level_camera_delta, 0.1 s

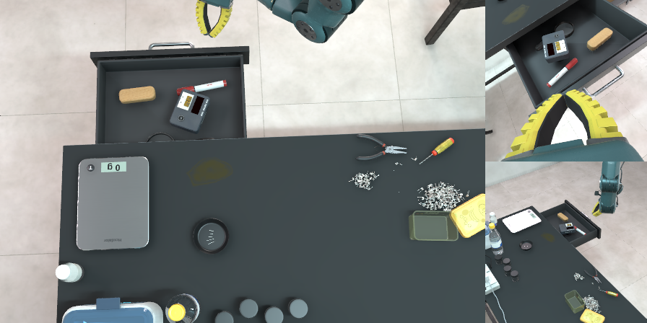R -83 1216 622, -20 80 -57, -95 0 32, 0. Base. Camera 1339, 0 97 23, 100 0 0

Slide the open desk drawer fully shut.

R510528536501499499500
